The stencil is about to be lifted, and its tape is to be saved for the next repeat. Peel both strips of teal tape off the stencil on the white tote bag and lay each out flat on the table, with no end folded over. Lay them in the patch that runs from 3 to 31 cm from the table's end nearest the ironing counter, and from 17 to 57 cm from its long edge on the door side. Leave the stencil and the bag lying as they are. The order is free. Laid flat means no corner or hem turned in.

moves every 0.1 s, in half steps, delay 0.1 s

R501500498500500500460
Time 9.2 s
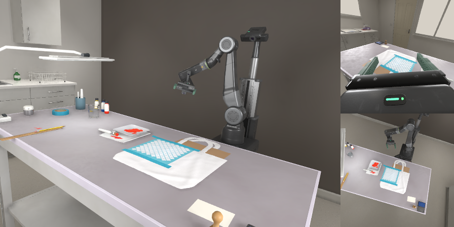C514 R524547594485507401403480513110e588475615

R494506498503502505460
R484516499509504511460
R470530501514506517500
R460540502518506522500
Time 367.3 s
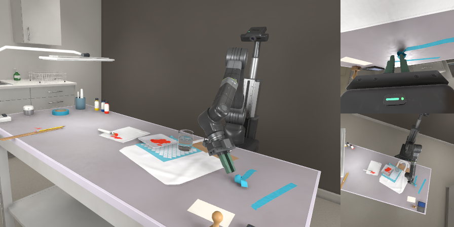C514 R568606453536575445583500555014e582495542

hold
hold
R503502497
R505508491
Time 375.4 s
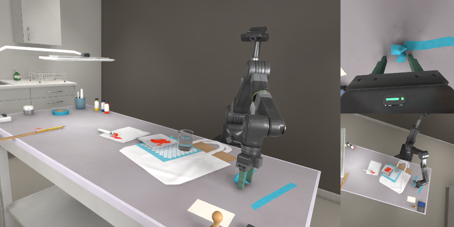C514 R578613444500600500571500570060e601509522

R492498500500532500500
R492498500500532500500
R493498502500530500500
R493498502500530500500
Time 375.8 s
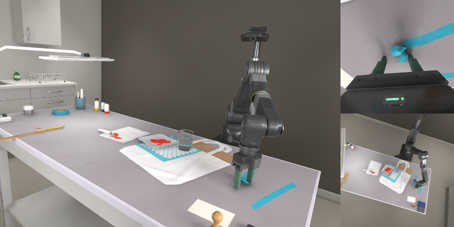C514 R576613444500600500586500551060e600510521

R491498502500532500500
R491498502500532500500
R493498504500532500500
R493496504500532500500
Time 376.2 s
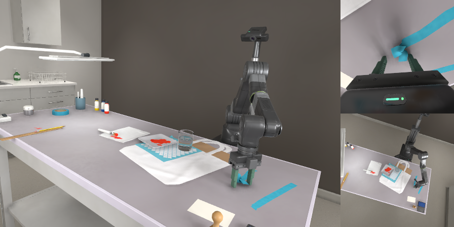C514 R574613444500600501595500532060e600510521

R493496504500532500500
R491498503500532500500
R492498506499532502500
R492498506499530502500
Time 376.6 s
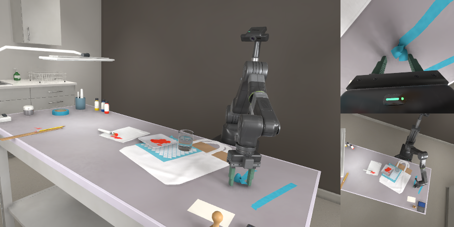C514 R573613444500600501600500506060e599510521

R494498506498530499500
R492498506498532499500
R492498506500532500500
R494498506500532500500
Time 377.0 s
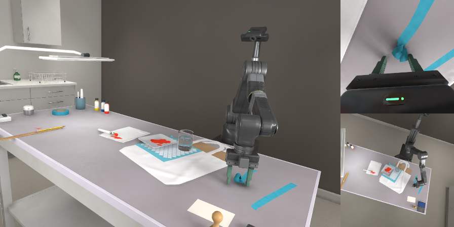C514 R571613445500600500599500485060e598509522

R493498508500532500500
R493498508500532500500
R495498509500530500500
R495498509500530500500
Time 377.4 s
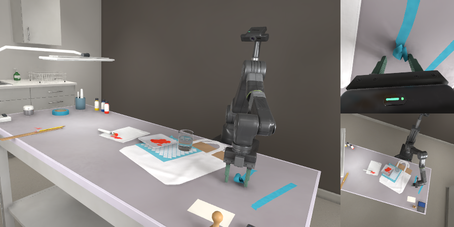C514 R570613446500600501591500459060e597509522

R495498509500532500500
R495498509500532500500
R495498509498532499500
R495498509498532499500
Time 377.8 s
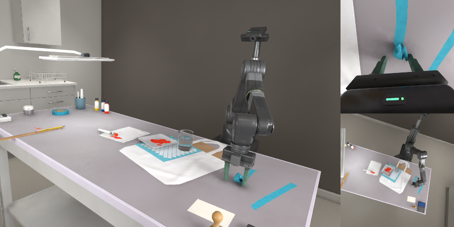C514 R569613447500600501579500439060e597508523

R495498509500532500500
R497498510500532500500
R497498510500532500500
R497498510500532500500
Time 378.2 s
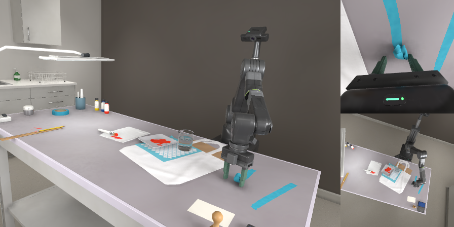C514 R568613449500600500562500422060e597507524

R499498510500530500500
R499498510500530500500
R499498510500532500500
R499498510500532500500
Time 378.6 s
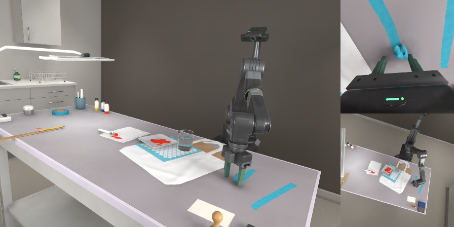C514 R568613451500600501543500410060e597506525

R501498511500532500500
R501498511500532500500
R501498511500532500500
R501498511498532499500
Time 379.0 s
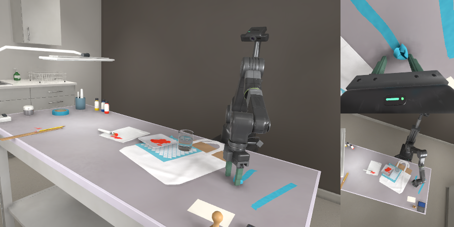C514 R568613452500600501520501402060e597505526

R501498511498530499500
R503496509500530500500
R503498509500532500500
R503498509500532500500
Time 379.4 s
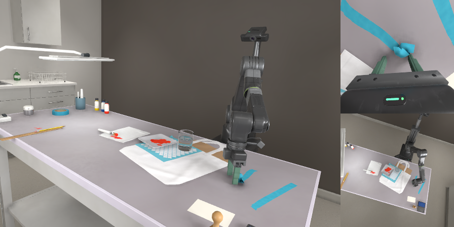C514 R569613454501600500499500400060e597504527

R503498509500532500500
R503498509500532500500
R505498510500532500500
R506498508500532500500
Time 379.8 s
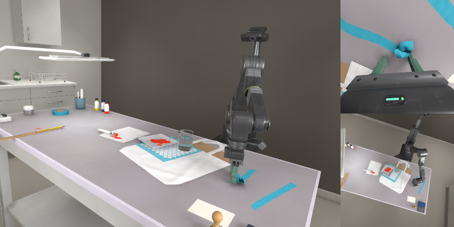C514 R570613455500600500472500404060e597503528

R506498508500530500500
R504498507500530500500
R504498507500532500500
R506498506500532500500
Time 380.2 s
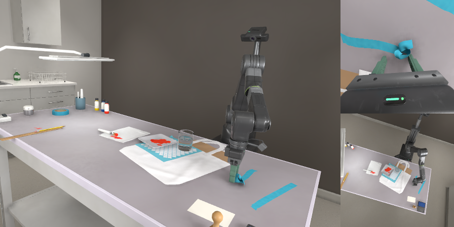C514 R571613457500600500451500413060e598502529

R506498506500532500500
R506498506500530500500
R506500506500526500500
R505500506500520500500
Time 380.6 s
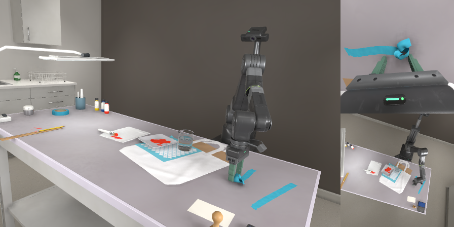C514 R572613457500600500432500427060e599502529

hold
R501498502500504500500
hold
hold
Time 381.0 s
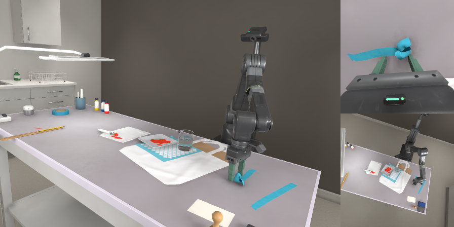C514 R573613457500600500427501432060e599502529

hold
R493494504
R488490507
R488480507
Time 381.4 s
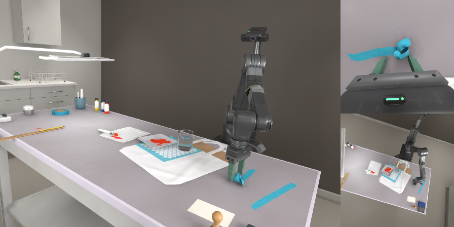C514 R572612458500600500427501432060e599501529

R492474506
R493466504
R494464505
R497464503500498500500
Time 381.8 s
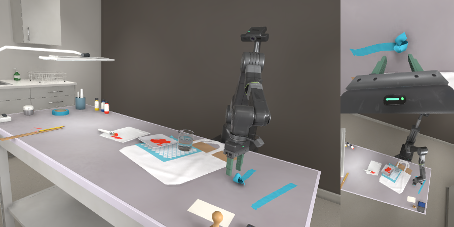C514 R570606458500600500427500432060e598499533

R497468503500496500500
R498478499498488499500
R499490498500478500500
R501498496500470500500
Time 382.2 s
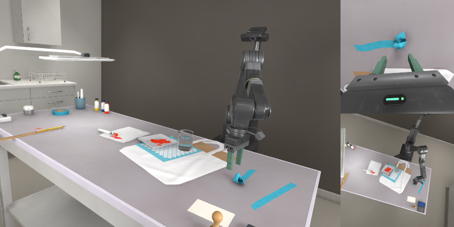C514 R570601458500600500433500425060e598497534

R501500496500466500500
R501498496500464500500
R500496494500462500500
R500496494498462499500
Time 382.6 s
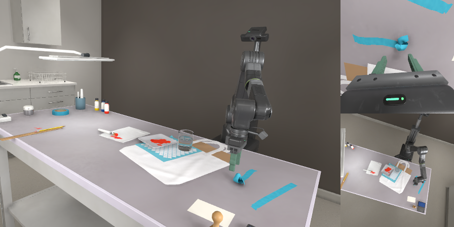C514 R570601456500600500456501410060e598498533

R502498494498464499500
R501498496500464500500
R499498496500462500500
R499498496500462500500
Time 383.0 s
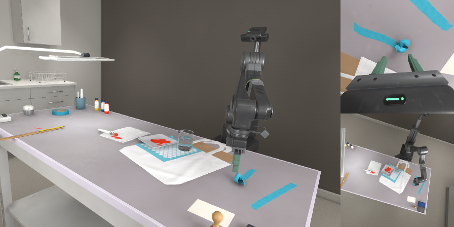C514 R570601455501600500482500402060e598499532

R502498494500464500500
R502496494500464500500
R499496496498462499500
R499496496498462499500
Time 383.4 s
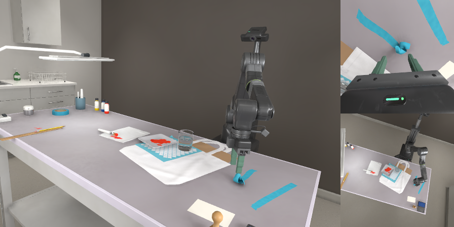C514 R570601453501600500510500401060e598500531

R500498494500464500500
R502498494500464500500
R502498494500464500500
R501496496500462500500
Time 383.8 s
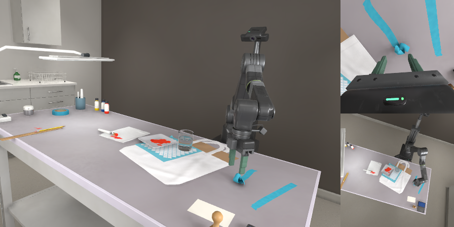C514 R571601452501600500534500406060e598501530

R499498496500462500500
R499498496498464499500
R502498494498464499500
R502496494500464500500
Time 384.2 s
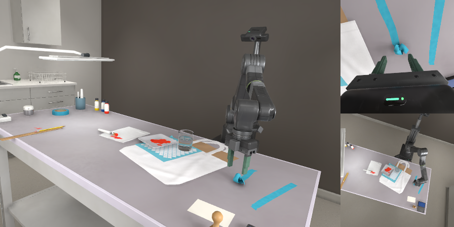C514 R571600450501600500558499419060e598502529

R501496496500462500500
R499496496500464500500
R499496496500466500500
R501498496500472500500
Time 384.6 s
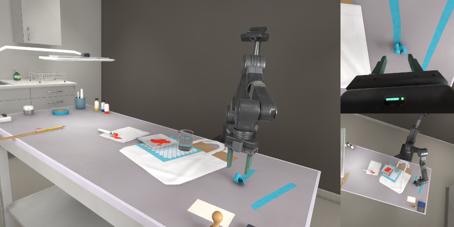C514 R571600448501600500580500440060e598503528

R501498498500480500500
R500498500498490499500
hold
R499498504500500500500
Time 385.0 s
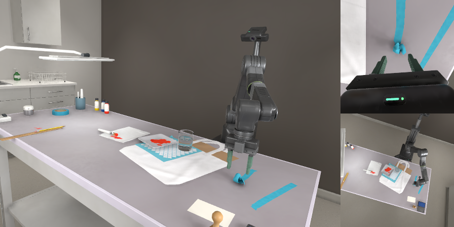C514 R571600447501600500585499448060e598503528

hold
hold
R499498502500500500460
R499498502500500500460
R499498502500500500460
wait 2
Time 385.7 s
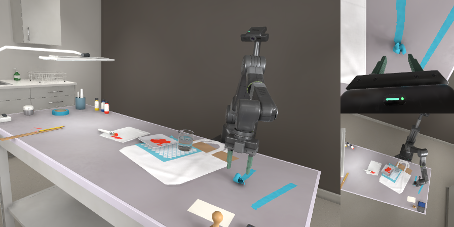C514 R571600447501600501585500448052e598503527

R501498504498500499475
hold
R499498504
hold
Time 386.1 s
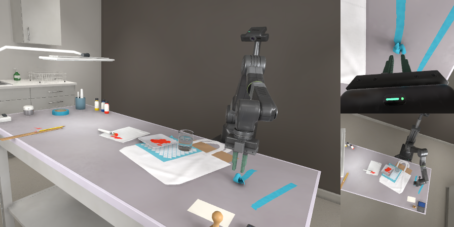C514 R571600448501600500585499448020e598503528

hold
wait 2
R501498502501492502500
R504496501505482506503
R506496500506472506500
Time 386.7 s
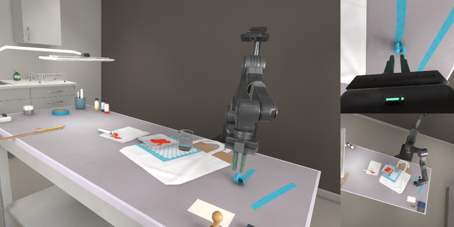C514 R571600448500600501587501451016e599504527

R504498501506468506500
R503498503507464504500
R503498503507464504500
R504498501506464506500
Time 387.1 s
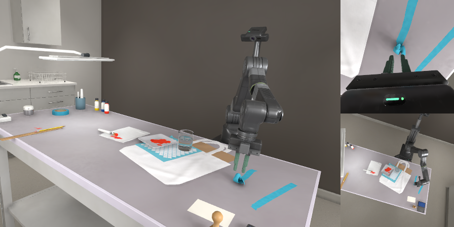C514 R572600447495600506597506474019e601505525

R506498502506464506500
R505496504509464505500
R503498503510464503500
R502498501509464505500
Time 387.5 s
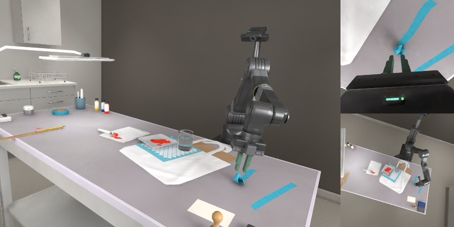C514 R573600447489599510599510502019e603506524

R504498501509464505500
R505498504511464503500
R503498503511464503500
R504498501511464503500
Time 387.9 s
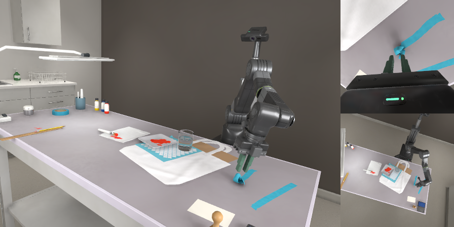C514 R574600447484598514595512529019e605508522

R504496501510464503500
R504498501511466503500
R503498503511466503500
R504500501514464502500
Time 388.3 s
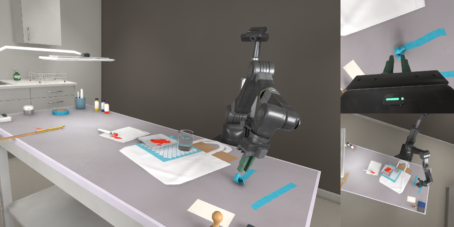C514 R575599447478596516585511551019e606509521

R503496503514464502500
R506498502514466502500
R506498502514466502500
R504500501514466502500
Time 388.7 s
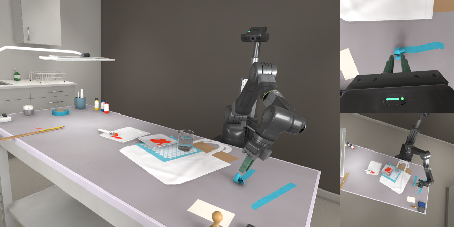C514 R576599447471594520566504575019e609511519

R504498501514466502500
R504498501515466500500
R504498501516466501500
R504500501516466501500
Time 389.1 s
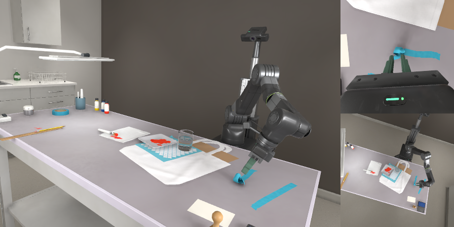C514 R577600446465591522545495589019e611513518

R506500500516468501500
R506500502516468501500
R504500501518468501500
R504500501518468501500
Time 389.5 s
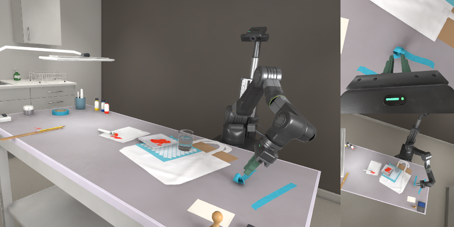C514 R578600446459588525522483596019e613515516

R506500500518468501500
R506500500519468499500
R504500499519468499500
R504500499519468499500
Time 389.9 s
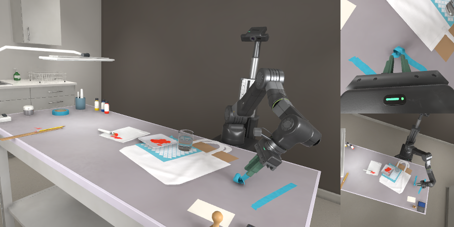C514 R579600445453584527499469595019e616518515

R506500500521468500500
R506500500520468502500
R506502500520470502500
R506502502523470501500
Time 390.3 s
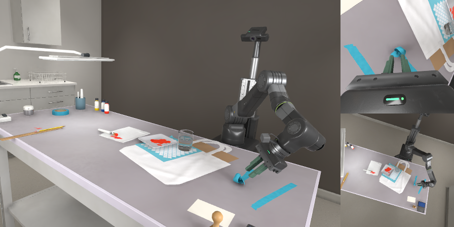C514 R580601445447581527479457588019e618519514

R504502499523470501500
R506500500523470501500
R506500500523472501500
R506500500523472501500
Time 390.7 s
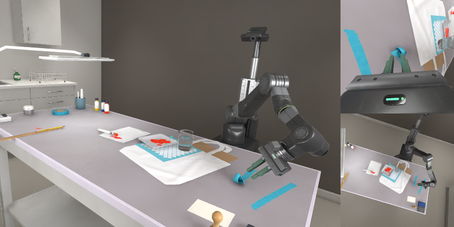C514 R582601444441576528461443572019e620522512

R506502500525472499500
R506502500525472499500
R509502498525472501500
R509500498525474501500
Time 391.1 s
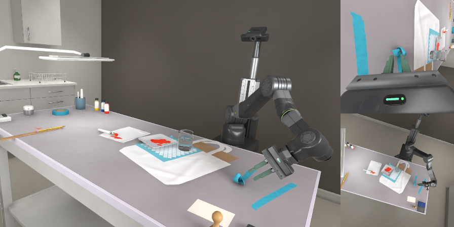C514 R583602443435570528446431548019e623525511

R508502500523476501500
R504500499519480499500
R504500501515486500500
R502498501508492500500
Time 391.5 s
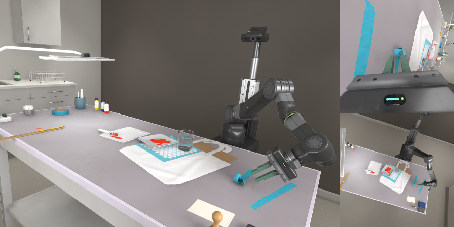C514 R585603442430566528440425527019e625527510

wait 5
R499498504
hold
R499498504
hold
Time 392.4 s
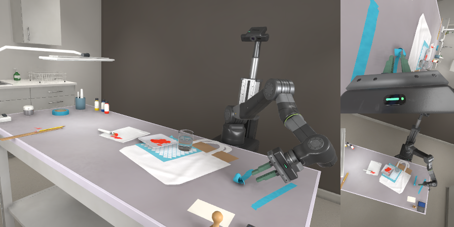C514 R585603443429565528440424524019e625527510

hold
R495498503497502491500
R491498502495504482500
R485496502494506473500
R485498502491506468500
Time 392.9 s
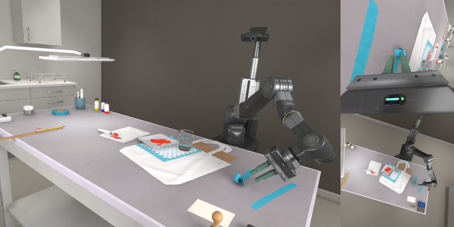C514 R584603442436571528434430527019e623526510

R483498501492508464500
R482496503492508464500
R483498501490508464500
R485494502490506464500
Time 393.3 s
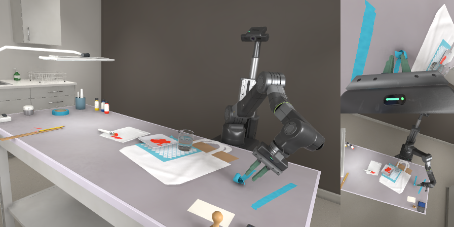C514 R580603442461589525419454536019e614519514

R484496499492506464500
R485494500491508466500
R487496500492506470500
R491498503494504477500
